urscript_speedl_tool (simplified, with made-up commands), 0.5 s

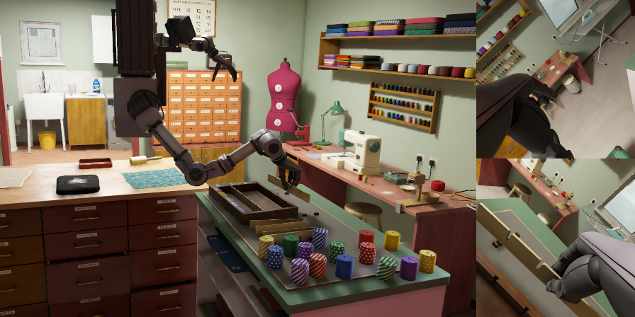R 222 547 1757, 4 100 2, 81 -4 58, 0, tips 15 41 124, 21 54 126, 5 52 125, -11 49 122, -28 48 109. L -72 167 2453, 0 100 0, -99 0 -11, 96, tips 15 12 123, 26 -105 124, 5 -106 125, -16 -106 122, -40 -102 103. Base. Camera 1545, 1 24 97, 100 -3 0

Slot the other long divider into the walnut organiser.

right: speedl(in_tool([0.095, -0.168, 0.002, -0.02, 0.00, 0.09]), a=5)
right: rq_move(255)
right: set_thumb([0.000, 0.000, 0.000])
right: set_index([0.000, 0.000, 0.000])
right: set_middle([0.000, 0.000, 0.000])
right: set_ring([0.000, 0.000, 0.000])
right: set_little([0.000, 0.000, 0.000])
left: speedl(in_tool([0.000, 0.000, 0.000, 0.00, 0.00, 0.00]), a=5)
left: rq_move(0)
left: set_thumb([0.000, 0.000, 0.000])
left: set_index([0.000, 0.000, 0.000])
left: set_middle([0.000, 0.000, 0.000])
left: set_ring([0.000, 0.000, 0.000])
left: set_little([0.000, 0.000, 0.000])
set_base([0.000, 0.000, 0.000])
